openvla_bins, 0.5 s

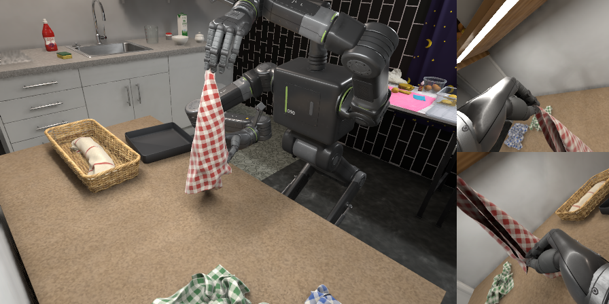R -13 20 862, -13 66 -74, -99 -15 4, 0, tips 14 38 125, 22 49 125, 4 48 126, -13 47 122, -28 49 109. L -39 -198 668, -32 93 20, 29 -11 95, 0, tips 14 -41 125, 21 -50 126, 4 -50 126, -13 -47 122, -28 -49 109. Base. Camera 603, 4 -87 -50

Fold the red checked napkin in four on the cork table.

149 103 123 166 105 136 0 128 128 128 128 128 128 128 128 128 128 128 128 128 128 128 157 140 91 123 154 141 0 128 128 128 128 128 128 128 128 128 128 128 128 128 128 128 128 128 128
